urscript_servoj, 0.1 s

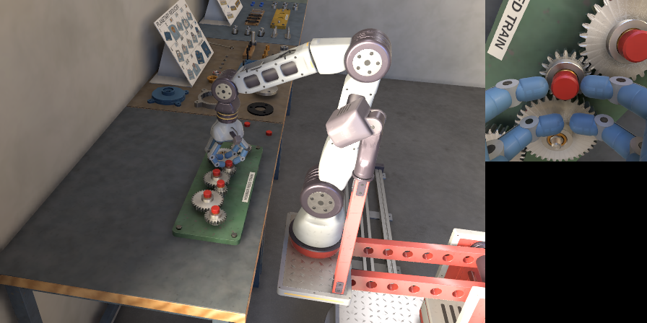R joints 6 -12 129 0 63 -40, 619 -32 52, 0 0 -100, 83 56 0, 25, tips 18 -21 131, 18 20 131, -18 10 130, -18 -10 130. Torso joints 185. Base. Camera 403 1109 826, 12 -82 -55, -99 -17 3
servoj([0.1058, -0.2179, 2.2592, 0.0003, 1.0974, -0.7030])
rq_move(204)
set_thumb([0.018, -0.021, 0.131])
set_index([0.018, 0.020, 0.131])
set_middle([-0.018, 0.010, 0.130])
set_ring([-0.018, -0.010, 0.130])
set_torso([0.185])
set_base([0.000, 0.000, 0.0000])

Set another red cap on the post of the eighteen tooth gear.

servoj([0.1400, -0.2391, 2.2212, 0.0001, 1.1557, -0.7370])
rq_move(170)
set_thumb([0.018, -0.030, 0.132])
set_index([0.018, 0.030, 0.131])
set_middle([-0.018, 0.026, 0.131])
set_ring([-0.018, -0.027, 0.131])
